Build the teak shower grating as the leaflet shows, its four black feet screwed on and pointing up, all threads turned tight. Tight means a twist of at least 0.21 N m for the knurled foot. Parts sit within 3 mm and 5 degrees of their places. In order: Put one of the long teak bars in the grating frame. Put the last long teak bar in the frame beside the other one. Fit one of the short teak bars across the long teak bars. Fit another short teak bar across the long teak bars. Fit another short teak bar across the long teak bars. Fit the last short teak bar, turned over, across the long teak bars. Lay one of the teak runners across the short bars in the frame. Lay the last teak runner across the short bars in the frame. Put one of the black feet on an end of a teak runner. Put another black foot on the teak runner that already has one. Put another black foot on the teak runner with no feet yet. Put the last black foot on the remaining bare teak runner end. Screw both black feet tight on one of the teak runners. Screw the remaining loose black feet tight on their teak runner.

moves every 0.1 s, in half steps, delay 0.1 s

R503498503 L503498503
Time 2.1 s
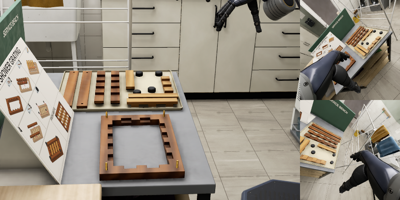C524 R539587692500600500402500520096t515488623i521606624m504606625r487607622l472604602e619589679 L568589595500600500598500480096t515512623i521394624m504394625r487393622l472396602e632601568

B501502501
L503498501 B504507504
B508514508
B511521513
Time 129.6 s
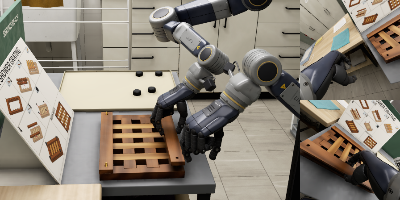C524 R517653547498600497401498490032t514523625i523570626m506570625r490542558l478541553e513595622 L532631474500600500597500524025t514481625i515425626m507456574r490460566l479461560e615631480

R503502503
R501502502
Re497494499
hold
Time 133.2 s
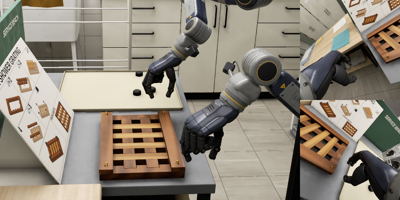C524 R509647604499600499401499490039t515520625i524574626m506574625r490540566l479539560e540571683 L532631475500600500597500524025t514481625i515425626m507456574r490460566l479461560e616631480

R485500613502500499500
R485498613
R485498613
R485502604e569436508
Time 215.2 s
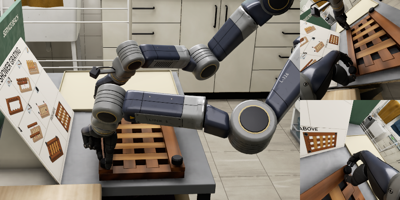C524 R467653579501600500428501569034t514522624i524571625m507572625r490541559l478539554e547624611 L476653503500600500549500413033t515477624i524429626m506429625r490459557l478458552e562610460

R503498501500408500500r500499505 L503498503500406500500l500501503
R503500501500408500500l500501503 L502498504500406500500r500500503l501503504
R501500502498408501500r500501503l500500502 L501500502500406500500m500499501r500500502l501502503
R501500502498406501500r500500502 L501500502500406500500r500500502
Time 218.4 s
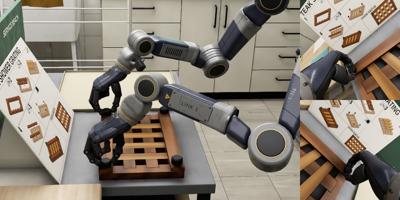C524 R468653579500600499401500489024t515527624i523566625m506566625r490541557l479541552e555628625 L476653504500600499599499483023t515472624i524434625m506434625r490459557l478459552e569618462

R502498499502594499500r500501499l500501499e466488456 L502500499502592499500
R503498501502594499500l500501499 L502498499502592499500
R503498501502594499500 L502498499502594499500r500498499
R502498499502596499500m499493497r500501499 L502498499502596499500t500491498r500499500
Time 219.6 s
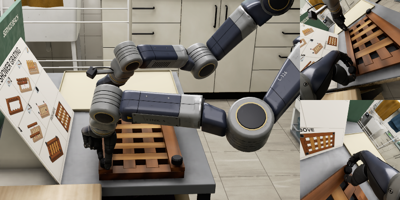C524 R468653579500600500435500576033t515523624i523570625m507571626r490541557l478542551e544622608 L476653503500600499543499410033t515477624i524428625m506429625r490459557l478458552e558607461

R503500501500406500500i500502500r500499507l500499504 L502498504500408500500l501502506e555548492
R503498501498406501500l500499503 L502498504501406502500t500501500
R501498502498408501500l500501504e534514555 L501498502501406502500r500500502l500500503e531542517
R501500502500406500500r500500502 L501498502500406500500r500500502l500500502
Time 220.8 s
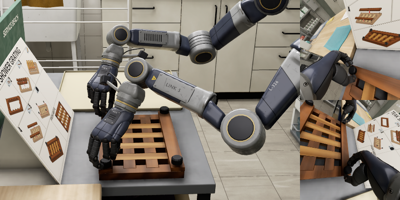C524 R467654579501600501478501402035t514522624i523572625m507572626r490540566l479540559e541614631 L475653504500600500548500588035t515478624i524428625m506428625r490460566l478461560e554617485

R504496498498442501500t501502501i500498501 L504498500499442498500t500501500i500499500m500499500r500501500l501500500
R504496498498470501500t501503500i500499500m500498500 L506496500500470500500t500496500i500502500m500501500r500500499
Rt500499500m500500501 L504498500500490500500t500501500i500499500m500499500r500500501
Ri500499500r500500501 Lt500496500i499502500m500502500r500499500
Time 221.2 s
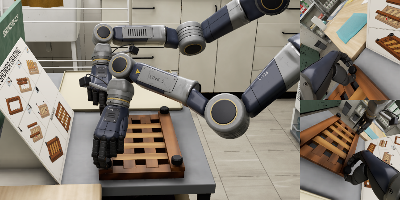C524 R468653579500600499505499400031t515524624i523571625m506570625r490541566l479540559e536608628 L476653504500600500523500597032t515476624i524429625m506429625r490460566l479461559e549614490

Lt501492498i499504499m500504499r500500497l500500498
Rt500505500i500496500m500494499 L502500499500502500500t500497500i500504500m500504500r500500501l500499500
Rt500505500i500495500 Lt500503501i501503501m500503501r500500501l500500501
R503500501500502500500i500495500 L501498497500502500500i500503501m500503501
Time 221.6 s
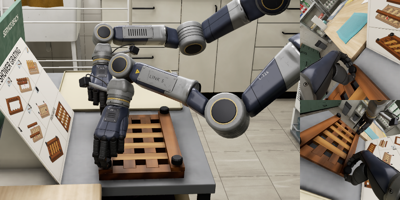C524 R468653579500600500504500400026t515526624i523567625m506566625r490540566l479540560e536608628 L476653504500600500523500597026t515474624i524432625m506432625r490460566l479461559e549614490

Rt500503499i500500499m500500499r500500499 Lt500499500i499500500m500499500
R502500499502510499500t500507498i500499499m500498499r500500497l500500498 L504498498500510500500t500493499i500502499m500502499r500500499l500500499
R502500499502530499500t501511497i500497499m500496498 L504500500500530500500t501488498i500505499m500504499r500500497l500500497
R504498498501552502500t501510498r500500497l500500497 L504500498500552500500t501488497i500506499m500505499l501500497
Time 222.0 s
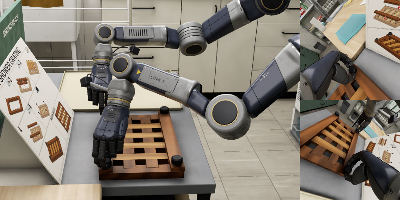C524 R467654579501600500494500400024t515527624i524566625m506566625r490540564l479540558e538610629 L476653504500600500533500594023t516472624i524434625m506434625r490460565l479461559e551615488

R504498498501578502500i499495499m500495499r500500497e553550528 L502498499500576500500r500500497l501499497
R504498498500594500500l501500498 L502500499500594500500t500489497i499506498m500506498r500500497l501499497e554524434
R503498497498600501500t502509498r500500497l501501498 L502500499501600502500r500500497
R503498497498602501500m500494498l500501498 L502500499500600500500r500500497l500500498
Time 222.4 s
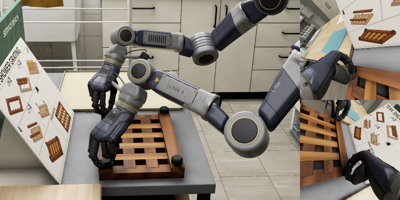C524 R468654579500600500434500425023t514528624i524566625m506565625r491540561l479540555e550621633 L476653504500600500584500554022t516472624i524435625m506435625r490460561l479460555e562621475

R503498497500604500500t502510498m500495498r499500497l500500498 L502500499500600500500e543502443
R501498497500604500500t503510498l500500498 L502498499500600500500r500499497l500500498
R501498497500600500500r500501498l500501498 L504498498500598500500
R501498497502598499500 L502500499503596501500
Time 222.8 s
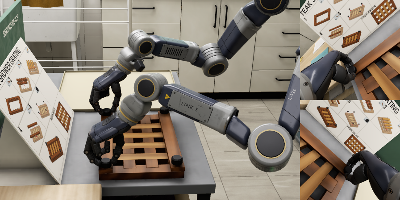C524 R468654579500600499400500492023t514527624i523565625m506565625r490540558l479541553e555628626 L476653504501600499599499483022t516472624i524434625m506435625r491459558l479460553e569619464

R502498499502598499500 L503500501502596499500r499499499l500499499
R502498499503600501500r499501499l500501499 L503498501500596500500
R502498499502602499500e447464436 L503498501500598500500
R502498499502598499500t503508498i500497499m500496499r500501499l500500499 L503498501502598499500t500491498i499504499m500504499r500499499
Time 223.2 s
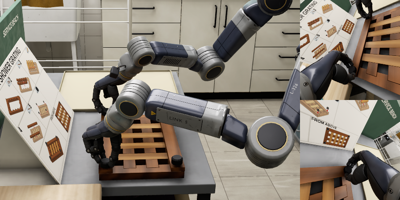C524 R468654579500600499421500562023t514528624i523566625m506565625r490542557l478542552e547624613 L476653503500600499563499422022t516472624i524434625m506435625r490458557l479459552e563611460

R502496499502582499500t501503500i500499500m500499500r501500500l500499500 L503498501503582501500t500497500i500501500m500501500r500500499
R503496501502562499500t500499500i500501500m500501500r501499501l500499501 L503498503501562502500t500501500i500499500m500499500r500501500
R503498501502534499500t500498500i500502500m500502500r500499501 L503498503500534500500t500502500i500498500m500498500
R504498500501508497500t500497500i500504500m500503500 L503498503500506500500t500503500i500497500m500497500
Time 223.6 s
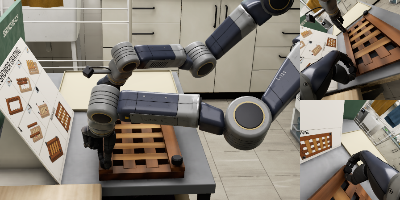C524 R467653579499600500457500590026t514526624i524567625m506567625r491541557l478541552e540618603 L476653503500600500521500402026t516474625i524433625m506433625r490459557l478459552e553604465

R505498502499478498500t500496500i500504500m500504500 L503498503500478500500t499504500i500496500m500496500
R503498503500452500500m500504500r500500502l501500501 L505498502498452501500r500499500e536522476
R503500503500428500500t501498500i500502500l501498503 L504498500498428501500m500497500r500500502l500501502
R503500501500412500500t501499500r500501504l501498503e539532566 L503498501500414500500i500499500r500499504l500501503
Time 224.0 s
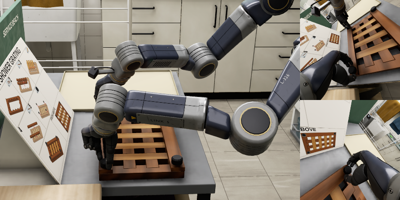C524 R467653579500600500430500572034t514522624i524571625m506571625r491541559l479540553e545622610 L476653503500600499551499414033t515478625i524429625m506429625r490459557l478460552e561609461

R503500501500406500500m500501500r500500504l500499502 L502500504501408502500t500501500i500499500r500501505
R503498501500406500500r499500504l500500502 L502498504501408502500l501501505
R503498501499406498500 L502498504500408500500r500500502
R501500502499404498500r500500502l500500502e521502550 L501498502500404500500r500500502l500500504
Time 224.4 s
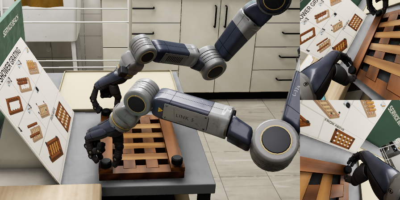C524 R468653579501600500400501509035t515522624i524572625m506572625r490541564l478539556e553627622 L476653504500600500594500466035t515478625i524428625m506428625r490459562l479461557e569617461

R501500502498402501500r500500502 L501500502500402500500r500501503l500500502
R501498502498400501500l500500502 L500500500500400500500r500500502
R502500504500398500500r500499501 L502500499500400500500r500500502e455500552
R501500502500398500500r500499501 L502500499499398498500
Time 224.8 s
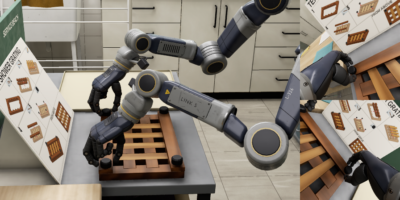C524 R468653579500600501421501438035t515522624i524572625m506572625r490541566l478539559e552624632 L476653504500600501592500539035t515478625i524428625m506428625r490460565l479461559e565620470

R501500502499398498500l501500501 L501498497497398499500
R500498500499396498500t500501500m500499500 L503500501499400498500t500499500
R502496499497408499500t500503500 L503498501499410498500t500496500i500501500m500501500e439466567
R504496498498428501500t501507499i499498500m500497499r500500498l500500499 L504498500499426498500t500492498i500503499m500503499r500500498l500500499
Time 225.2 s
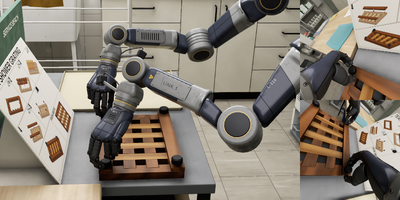C524 R467654579500600500484500401034t515523624i524572625m506572625r490540566l479539559e540612631 L475653504500600500543500590034t516477625i524428625m506428625r490460566l479461559e552616485

R504496498498454501500t500502500i499500500m500499500r500500499l500499500 L504498500499454498500t500498500i500501500m500501500r499500500l501500500
R504496498500480500500t500505499i500497500m500497499l500500499 L504498500500482500500t500495499i500503500m500503500r500500499l500500499
Rt500497500i501499500m500500501r500500501l500500501 L504498498500496500500t500501500i500499500m501500500r500500501l500500501
Lt500503500i500500501
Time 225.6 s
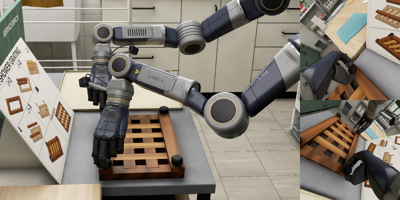C524 R468653579500600500505500400028t515526624i524569625m506569625r490540565l479539559e535607628 L476653504500600500523500597027t516472624i524431625m506431625r490460565l479461559e549613490

Rt500498501m500500501 Lm500500501
Rt500503501i500496501m500495500 Li500504500m500504500
R502500499500502500500t500504500i500496500 L502500499500502500500i500506499
Rt500505500i500495500 Lt500499500i500502499m500501499
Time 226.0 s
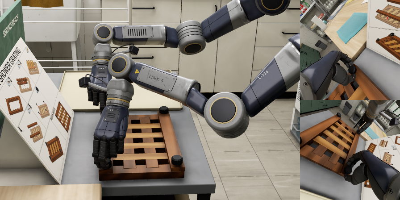C524 R467653579500600500504500400026t515526625i524567626m506567626r490540566l478539560e535607628 L476653504500600500523500597028t515476624i524433625m506432625r490460566l478461560e549613490

R504498500500502500500t500505499i499500499m500498499l500500499 L504498500500504500500t500495499i499502499m500501499r500500499l501500499
R503498501500516500500t500509498i499498499m500497498r500500497l501500497 L503498501500518500500t500491498i499504499m500503499r500500497l501500497
R503500501500538500500 L502498499500538500500t501490498i499505499m500504499
R504498500501564502500t501509498i500496500m500495499r500500497l501501497e545542529 L502498499501562502500m500504499r500500497l501500497
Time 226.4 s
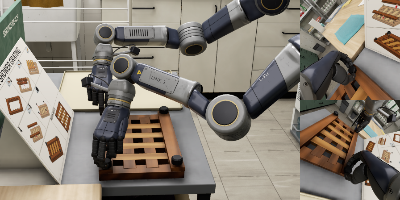C524 R467654579501600500490500400023t515528624i524566625m506567625r490540564l479539557e539611630 L476653504501600500537500593024t516472623i523434625m506433625r490460563l479461557e551615486

R504498498501588502500t501508498i500496499r500500497l501501497 L502498499501584502500t500492499i500505499m500504499r500500497l501500497
R504498498500602500500r500500497 L504498498500596500500m500505499e555520431
R504498498500604500500t502508498i499496499m499494498r500500497l500500498 L504500498500600500500t500491498i499506499r500500497l500500498
R502498499500604500500t502509498r500500497l500500498 L502500499500600500500l500500498
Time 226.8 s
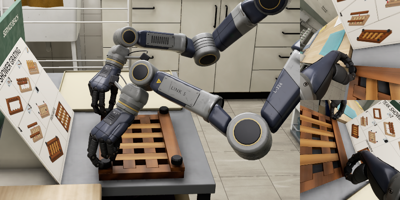C524 R468654579500600501427501431023t514528624i524566625m506567626r490540560l479540554e551622633 L476653504500600500588500548023t516472624i524434625m506434625r490460560l479461554e563620472

R502498499500606500500t503511497i499495499m500493497l500500498 L503500501500600500500r500499497l500499498e539496444
R502498499500604500500t502511497r500501498l500501498 L504500500500598500500
R502498499500602500500 L504500498502596499500
R502498499502600499500r500501499l500501499 L502500499502594499500m500506498r500499499l500499499
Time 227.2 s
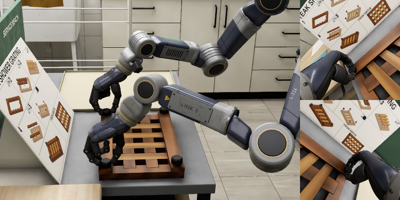C524 R468654579500600499400500502023t515528624i524566625m507566625r490541558l479541552e554627625 L476653504500600499597499476023t516472624i523434625m506433625r490459558l479460552e569618462

R502498499502598499500r500501499l500501499 L503500501502592499500
R503498501502596499500e451472440 L503500501502592499500
R501498502502598499500 L503500501500594500500t499491498r499499499l500499499
R501496502502596499500t501507498i499497499m500496498 L503498501500590500500t500494499i500504499m500503499
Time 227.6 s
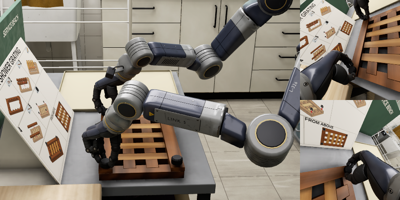C524 R467654579500600499427501568023t515528624i524565625m507566625r490541557l478542551e545623612 L476654504500600499559499419023t516472624i523434625m507434625r490458557l478459551e562610460

R503496501502578499500t500502500i500499500m500499500 L503498501501576502500t500499500i500501500m500501500r501500500l500500501
R504496500502554499500t500499500i500502500m500502500 L503498501501556502500t500501500i500499500m500499500r501501501l500501501
R504496500500528500500t500498500i500503500m500503500 L503498501500528500500t500502500i500497500m500497500
R503498501500500500500t501497500i500504500m500504500 L503498503500500500500t500503500i500496500m500496500
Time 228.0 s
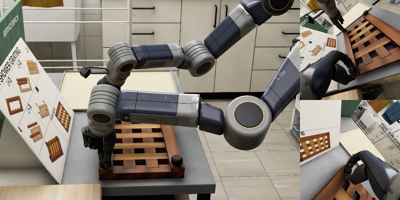C524 R467653579500600500462500593027t514526624i524567625m507568625r490541557l478542551e539617602 L476654503500600500522500402027t516474624i524433625m507432625r491459557l478459552e553604464

R503498503500472500500t500495500i500505500m500504500r500500501l500499501 L504498500500472500500t500503500m500496500e520510485
R503500503500446500500t500496500r500499504l500498504 L504498500500448500500
R503500501500422500500t500498500l500499503e533532562 L503498501500426500500t499502500i500498500r499500503l500500502
R503500501500408500500r500499506l501499505 L503500503498412501500m500499500r499501503l500500503
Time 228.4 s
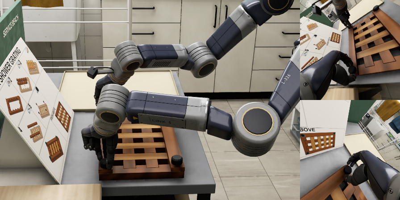C524 R467653579500600500431500572035t514522624i524572625m507572625r491540560l478540554e544622610 L476654503500600500555500416033t516477624i524429626m507428625r491459558l478459553e561609460

R503500501498404501500 L502498504498408501500l500501503
R503500501498404501500r500500504l501499504 L502496504501408502500r500499504l501502503
R503498501500404500500l500500502e530512557 L501498502501406502500t500501500r500499504l501502503
R503498501500402500500l500500502 L501500502500404500500l501501503
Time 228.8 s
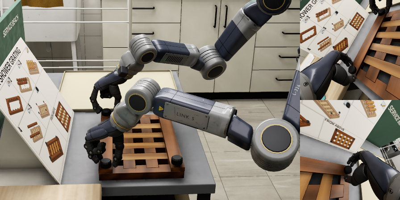C524 R468653579500600500400500508036t514522624i524572625m507572625r491540565l479539559e553627624 L476653504500600500596500471035t515478624i524428626m507428625r490459563l478461557e569616460

R501500502500400500500 L501500502500402500500r500500502
R501500502500396500500 L500498500500400500500r500500502e466508547
R501500502499396498500 L500498500500400500500l500499501
R499498503497396499500r500500501 L502498499499400498500r500501501
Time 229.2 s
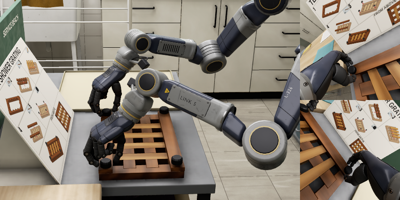C524 R468654579500600501423501436036t514522624i524572625m507572625r491540565l479539560e552623633 L476653504499600501590500543036t515478624i524428626m507428625r490459565l479461559e563619470

R501498502497396499500 L502500499499400498500e436478568
R503498501499396498500t501502500i500498500m500498500 L502500499497400499500t500498500i500502500m500502500
R502496499500410500500t501504500i499499500r499500500 L502498499497412499500t500497500
R501494497498430501500t500502500i500499500 L504498500499432498500t500499500
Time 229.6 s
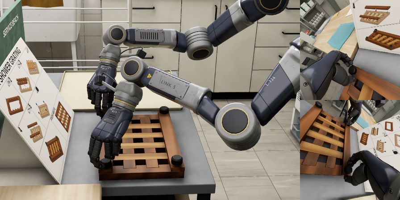C524 R467654579500600501486501401032t515523624i524571625m507571625r490540566l479539560e539611631 L475653504500600500540500592033t515477624i524429626m507429625r490460566l479461559e551615485

R504496498498460501500t500503500i500499500m500498500 L506498500500460500500t500497500i500502500m500501500
R504496498500486500500t500499500m499500500 L504498500500486500500t499500500i500501500
R504498500t500499500i500499500
R504498500500500500500m500501500 Lt500501500i500499500
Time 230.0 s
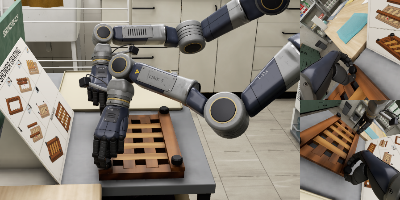C524 R468653579500600500505500400031t515524624i524570625m506570625r490540566l479539560e535607628 L476653504500600500523500597030t515476624i524431626m507430625r490460566l479461559e548613489

Rt500503500i500498500m500497500 L502500499t500498500i500503500m500502500
Rt500505500i500496500m500495500 Lt500496500i500505500m500505500
R502500499500502500500t500505500i500496500m500495500 Lt500496500
Rt500501500i500501500m500499500 L504498498500502500500t500501500i500501500m499500500
